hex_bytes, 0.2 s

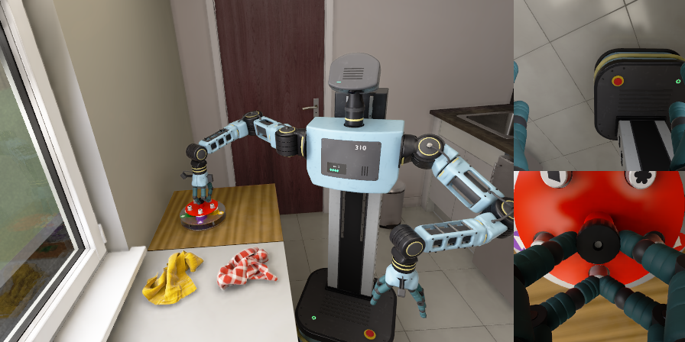R -280 683 1215, 0 100 0, 25 0 97, 22, tips 18 -20 130, 19 19 130, -19 5 125, -19 -5 125. L 353 774 693, 0 100 0, -91 0 41, 112, tips 19 66 131, 19 -66 131, -19 -66 131, -19 66 131. Base. Camera 1493, -3 42 91, 100 8 0

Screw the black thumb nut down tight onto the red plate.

80A7DD7FF7FE8129D3EE8800800800800800800800800800800800800800800800800800800000800800800800800800800800800800800800800800800
